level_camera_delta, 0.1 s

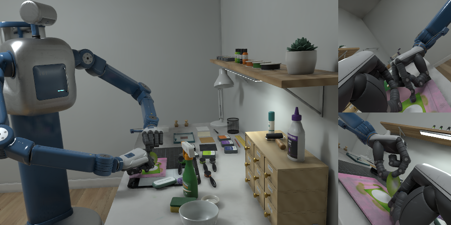R -150 586 1446, 38 78 50, 67 -60 43, 0, tips 30 62 114, 25 67 176, 8 62 105, -14 57 94, -32 55 85. L -134 530 1489, 4 77 -64, -6 64 77, 0, tips 25 -57 154, 27 -73 156, 9 -64 89, -14 -60 80, -31 -59 72. Camera 1367, -1 20 98, 100 6 0

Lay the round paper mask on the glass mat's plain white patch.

R498504500500500501500t500501499i500496499m500500500r500500500l500500500 L502495502493499500500t501496498i501504498m500501500r500500500l501500501
